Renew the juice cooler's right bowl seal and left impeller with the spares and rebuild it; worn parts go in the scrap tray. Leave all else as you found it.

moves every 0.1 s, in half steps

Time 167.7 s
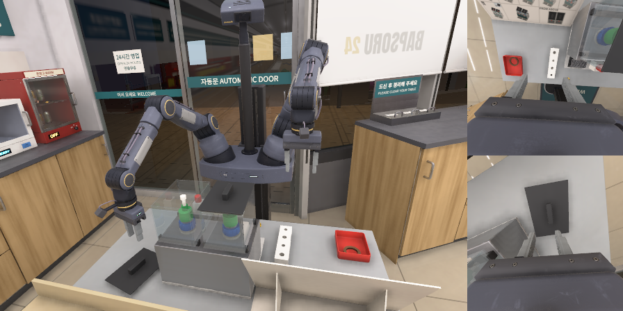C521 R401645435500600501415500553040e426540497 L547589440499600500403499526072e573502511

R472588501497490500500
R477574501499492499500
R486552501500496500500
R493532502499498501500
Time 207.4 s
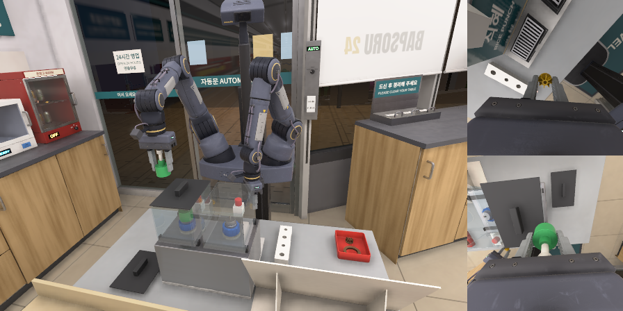C521 R434584448500600500403500524047e440506525 L509645481500600500471500596028e526513496

L484406458500476500500
L481404458500474500500
L483406460500474500500
L484408458500476500500
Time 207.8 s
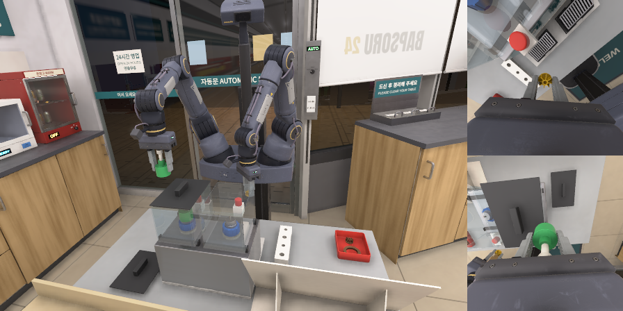C521 R434584448500600500403500524047e440506525 L505624472500600500454500589028e540504505

L484408458500476500500
L481404458500476500500
L483406460500476500500
L483410460500476500500
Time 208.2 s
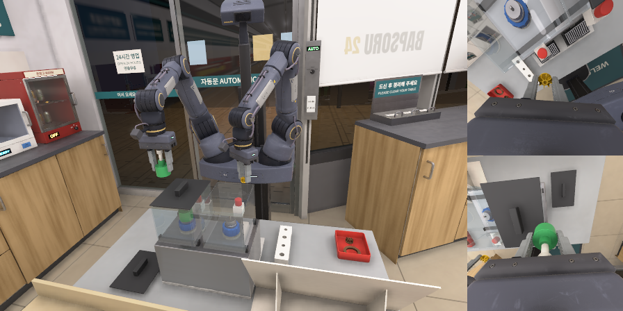C521 R434584448500600500403500524047e440506525 L502604463500600500439500579028e547500511

L486418462501478499500
L488438472501482499500
L491460478500486500500
L489482471499482499500
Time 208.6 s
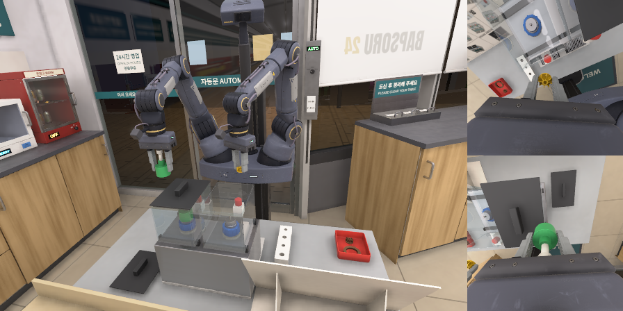C521 R434584448500600500403500524047e440506525 L499592456500600500429500570028e547500512

L484494461500476500500
L480500451499472501500
L479502446499468501500
L481510450500470500500
